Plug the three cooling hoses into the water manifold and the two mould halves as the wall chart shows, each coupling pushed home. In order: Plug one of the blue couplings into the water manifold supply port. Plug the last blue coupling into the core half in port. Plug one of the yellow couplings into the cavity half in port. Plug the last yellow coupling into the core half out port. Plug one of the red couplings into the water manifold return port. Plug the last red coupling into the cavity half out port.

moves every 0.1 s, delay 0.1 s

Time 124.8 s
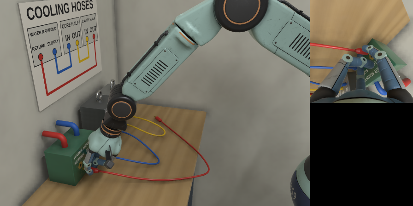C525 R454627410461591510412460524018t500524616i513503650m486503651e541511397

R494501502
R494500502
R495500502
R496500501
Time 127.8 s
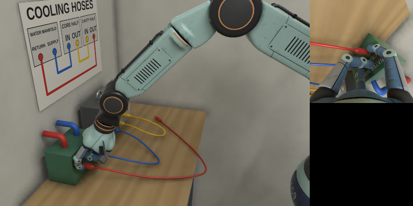C525 R449627412461592510412460524032t500523616i521512647m479512647e539514397

R507501498499500495500
R513502496497500490500
R514502495497500489500
R513502496497500490500
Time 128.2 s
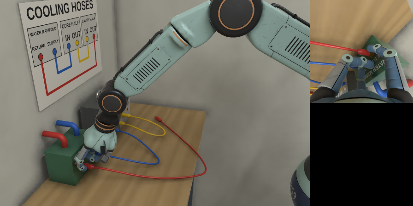C525 R452627411468594509409466525032t500523616i521512647m479512647e539515397

R508501498
hold
R501500500500500499500
hold
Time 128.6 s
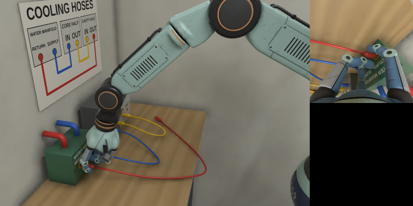C525 R456628410476597506407475525032t500523616i521512647m479512647e539515397

hold
Ri491495500m508495500
Ri489493499m511493499
Ri488493498m512493498
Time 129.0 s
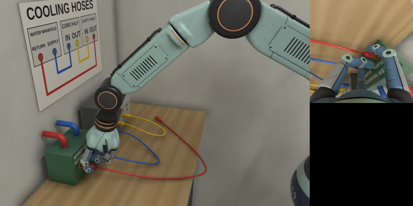C525 R456628410477597506406476525023t500523616i515509647m484509647e539515397

Ri487492496m513492496
hold
hold
hold
